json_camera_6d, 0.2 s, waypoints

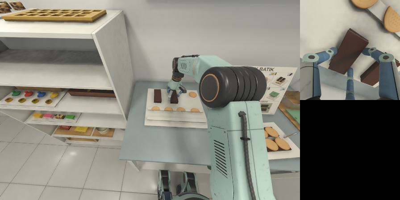R 166 -36 747, -1 65 76, -100 -2 1, 70, tips 0 -44 147, 36 22 146, -36 22 146. Base. Camera 1400, 0 -64 -76
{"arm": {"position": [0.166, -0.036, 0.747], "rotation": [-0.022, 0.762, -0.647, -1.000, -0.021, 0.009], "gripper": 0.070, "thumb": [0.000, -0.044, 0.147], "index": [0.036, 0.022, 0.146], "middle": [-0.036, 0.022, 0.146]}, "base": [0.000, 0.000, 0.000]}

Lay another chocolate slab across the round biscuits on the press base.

{"arm": {"position": [0.166, -0.039, 0.743], "rotation": [-0.022, 0.762, -0.647, -1.000, -0.021, 0.009], "gripper": 0.055, "thumb": [0.000, -0.038, 0.146], "index": [0.032, 0.017, 0.146], "middle": [-0.033, 0.017, 0.145]}, "base": [0.000, 0.000, 0.000]}
